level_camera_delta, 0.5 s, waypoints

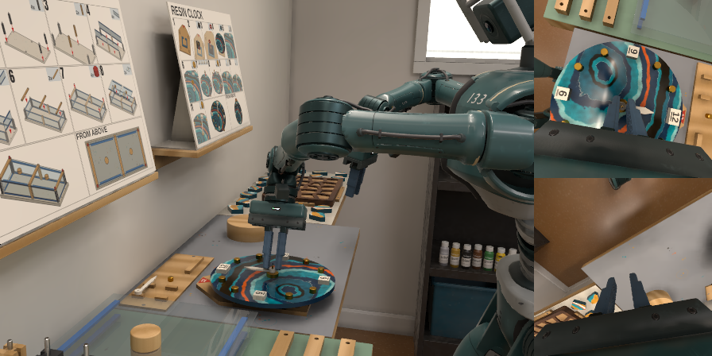R 223 342 1373, -16 98 10, -51 0 -86, 24. L 20 418 1062, -10 91 -40, -97 0 23, 13. Base. Camera 482, 1 22 97, 100 -2 0

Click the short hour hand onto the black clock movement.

R500500500501500501500 L500504500500500500488 B500500500
